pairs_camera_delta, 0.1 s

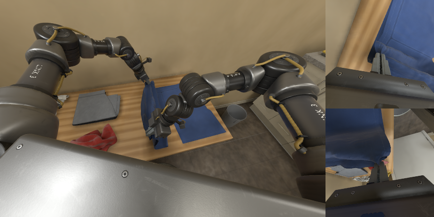R -64 111 493, -57 55 60, 21 81 -55, 3. L -101 -187 770, 32 39 86, 42 76 -50, 3. Base. Head 12 56. Camera 1443, 0 -56 -83

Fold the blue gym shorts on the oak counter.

R: position x=+29 y=-19 z=-16 rotation rx=-0.1 ry=-0.3 rz=+0.3 grip=+1 | L: position x=+17 y=-12 z=-11 rotation rx=+1.0 ry=+0.3 rz=-1.3 grip=-1 | base forward=+0 left=+0 turn_left=+0.0 | head pan=+0.1 tilt=-0.2
